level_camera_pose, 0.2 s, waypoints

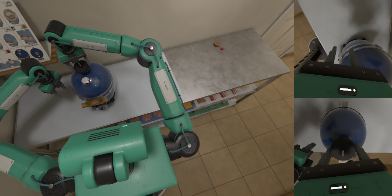R -356 592 456, 0 100 0, 88 -1 47, 73. L -492 689 359, -1 100 -1, 21 1 98, 40. Base. Camera 940, -1 91 41, 100 1 0
R411648364500600500588499547073 L377672340499600499521501598040 B500500500

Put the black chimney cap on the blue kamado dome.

R411648364500600501588500547063
